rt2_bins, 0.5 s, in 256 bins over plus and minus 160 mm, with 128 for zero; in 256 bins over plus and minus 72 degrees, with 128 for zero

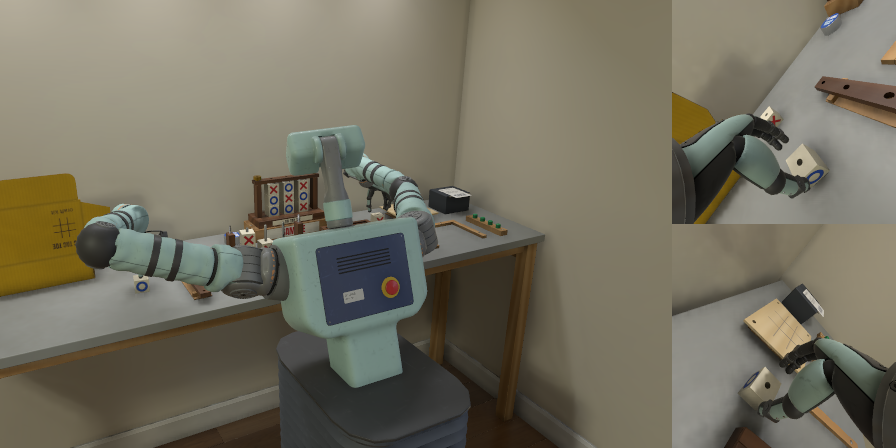R 702 -480 863, 0 -1 -100, -4 -100 1, 52, tips 13 7 105, 18 72 106, 3 71 105. L 535 395 862, -1 0 -100, -99 14 1, 52, tips 13 -7 105, 18 -72 106, 3 -71 105. Base. Camera -990 629 1526, 82 -46 -34, -48 -88 2

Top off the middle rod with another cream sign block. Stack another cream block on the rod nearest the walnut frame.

0 129 127 111 128 128 125 94 128 129 128 128 127 128 128 127 128 128 128 111 128 128 128 95 128 127 128 128 129 128 128 129 128 128 128 128
